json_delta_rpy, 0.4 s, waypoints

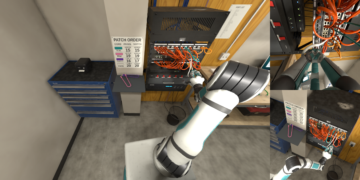R 578 -412 1168, 95 -28 13, -31 -73 61, 1, tips 0 -8 151, 8 -2 151, 5 8 149, -5 7 151, -9 -3 151. Base. Camera 21 173 1622, 68 -10 -73, -15 -99 0

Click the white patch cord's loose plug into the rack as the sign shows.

{"arm": {"position": {"x": -1.2, "y": -3.1, "z": -0.6}, "rotation": {"roll": -5.5, "pitch": 1.7, "yaw": -0.9}, "grip": 0.40, "thumb": {"thumb_x": 0.0, "thumb_y": 43.0, "thumb_z": -33.6}, "index": {"index_x": -52.2, "index_y": 15.8, "index_z": -50.6}, "middle": {"middle_x": -26.7, "middle_y": -36.9, "middle_z": -46.9}, "ring": {"ring_x": 32.1, "ring_y": -44.8, "ring_z": -50.9}, "little": {"little_x": 51.8, "little_y": 16.8, "little_z": -50.9}}, "base": {"forward": 0.3, "left": -0.1, "turn_left": 0.0}}
